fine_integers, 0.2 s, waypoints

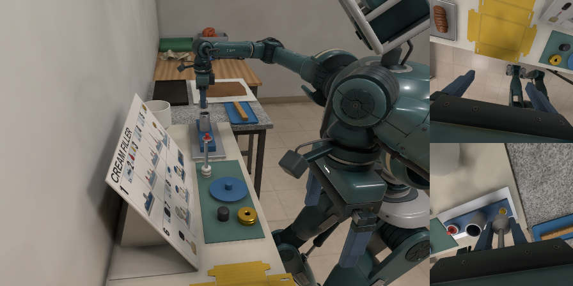R 443 -430 126, 0 0 -100, -13 -99 0, 34. L 321 349 237, 0 -1 -100, 0 -100 1, 110. Base. Camera 531 646 567, -11 -86 -50, -99 12 0
44305,-42994,12585,31312,-2040,-3,3438,32056,34939,23679,31360,27,56,11000,0,0,0

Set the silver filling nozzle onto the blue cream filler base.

44444,-43575,10285,31301,12,63,0,32052,34946,23639,31363,26,51,11000,13,12,3
